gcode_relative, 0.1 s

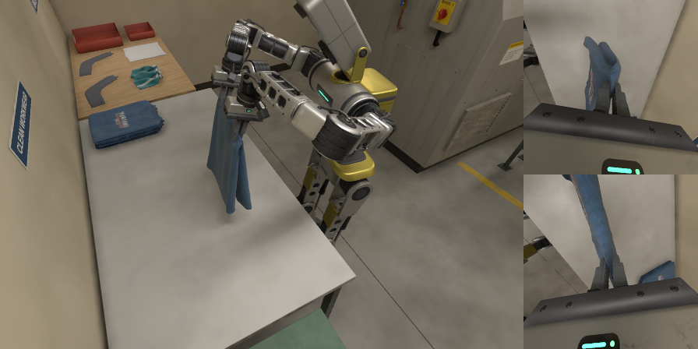R 447 -101 407, 31 0 -95, 95 0 31, 9. L 447 96 406, 31 0 -95, 95 0 31, 7. Base. Camera 583 809 973, -20 -67 -71, -95 30 -1

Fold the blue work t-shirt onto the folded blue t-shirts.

T1 G91 G1 X0.0 Y0.0 Z0.0 A0.0 B0.0 C0.0 S7.6
T2 G91 G1 X0.0 Y0.0 Z0.0 A0.0 B0.0 C0.0 S4.5
M100 (base) -14.7 0.1 -3.3
